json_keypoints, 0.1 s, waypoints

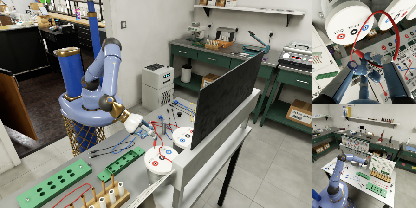R 663 -75 223, 69 39 -60, 27 64 72, 16, tips 0 28 100, 9 4 144, -9 5 144. Base. Camera 1102 -564 794, -57 64 -51, 75 67 2
{"arm": {"points": [579.8, -121.9, 295.8, 657.9, -86.0, 210.2, 667.6, -63.1, 236.3], "thumb": [0.0, 28.1, 100.5], "index": [9.0, 4.4, 144.5], "middle": [-8.6, 5.2, 144.3]}, "base": [0.0, 0.0, 0.000]}

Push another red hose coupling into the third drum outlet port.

{"arm": {"points": [590.8, -138.8, 278.1, 676.8, -96.2, 205.3, 685.3, -89.0, 222.4], "thumb": [0.0, 28.2, 100.4], "index": [-1.0, 4.2, 140.1], "middle": [0.2, 3.0, 139.6]}, "base": [0.4, 0.0, 0.000]}
